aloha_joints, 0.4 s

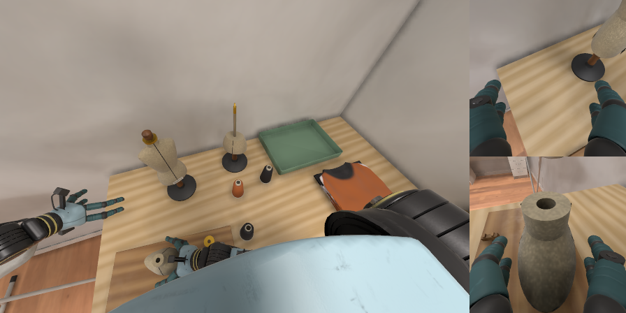R joints -14 10 -63 99 6 -28 73, 208 190 79, 27 79 -54, 95 -32 1, 112, tips 19 -66 131, 19 66 131, -19 66 131, -19 -66 131. L joints -25 104 -20 113 35 4 136, 450 361 188, 61 -36 -71, -50 -86 0, 112, tips 19 73 127, 19 -73 127, -19 -73 127, -19 73 127. Torso joints 800. Base. Head -19 55. Camera 120 -21 729, 54 -19 -82, -32 -95 0
[-0.443, 1.820, -0.351, 1.975, 0.618, 0.062, 2.371, 1.00, 0.019, 0.073, 0.127, 0.019, -0.073, 0.127, -0.019, -0.073, 0.127, -0.019, 0.073, 0.127, -0.238, 0.166, -1.093, 1.723, 0.104, -0.487, 1.278, 1.00, 0.019, -0.066, 0.131, 0.019, 0.066, 0.131, -0.019, 0.066, 0.131, -0.019, -0.066, 0.131, 0.800, 0.000, 0.000, 0.000, -0.326, 0.959]

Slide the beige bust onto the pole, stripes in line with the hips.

[-0.443, 1.820, -0.351, 1.975, 0.618, 0.062, 2.371, 1.00, 0.019, 0.074, 0.126, 0.019, -0.073, 0.127, -0.019, -0.073, 0.127, -0.019, 0.074, 0.126, -0.238, 0.166, -1.093, 1.723, 0.103, -0.487, 1.278, 0.84, 0.019, -0.054, 0.131, 0.019, 0.055, 0.131, -0.019, 0.055, 0.131, -0.019, -0.055, 0.131, 0.800, 0.000, 0.000, 0.000, -0.326, 0.959]
